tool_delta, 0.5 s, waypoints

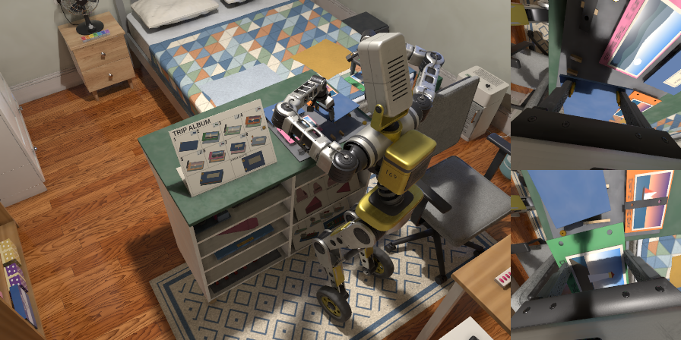R 464 1224 1662, 0 100 0, -59 0 80, 97. L 281 1286 1493, 25 94 22, -64 -1 76, 86. Base. Camera 2245, -2 75 66, 100 3 0

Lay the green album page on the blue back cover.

R500500500500500500490 L442526584502499506489 B500500500
